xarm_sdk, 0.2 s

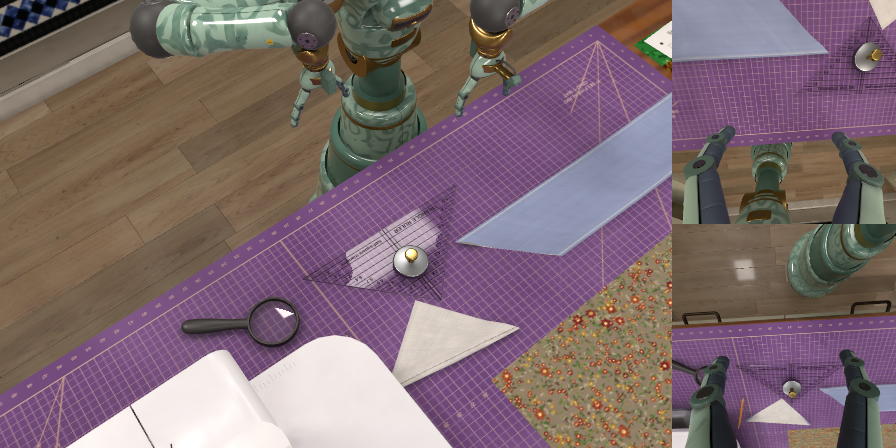R 221 -282 203, 0 0 -100, 0 100 0, 83, tips 0 -50 96, 0 49 97. L 364 -74 201, 11 -5 -99, -12 -99 4, 77, tips 0 44 97, 0 -44 97. Camera 859 -655 1072, -44 26 -86, 58 81 -5
right.set_servo_cartesian([220.6, -282.5, 203.4, 179.9, -0.1, 180.0])
right.set_gripper_position(850)
right.move_thumb(0.0, -49.5, 96.4)
right.move_index(0.0, 49.0, 96.9)
left.set_servo_cartesian([364.5, -74.2, 201.0, 177.7, -6.4, -6.5])
left.set_gripper_position(783)
left.move_thumb(0.0, 44.0, 96.6)
left.move_index(0.0, -43.6, 97.0)

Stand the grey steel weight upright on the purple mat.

right.set_servo_cartesian([220.6, -282.4, 203.2, 179.9, -0.1, 180.0])
left.set_servo_cartesian([372.8, -102.1, 177.2, 175.8, -13.0, -12.7])
left.set_gripper_position(712)
left.move_thumb(0.0, 39.1, 97.3)
left.move_index(0.0, -35.6, 97.8)
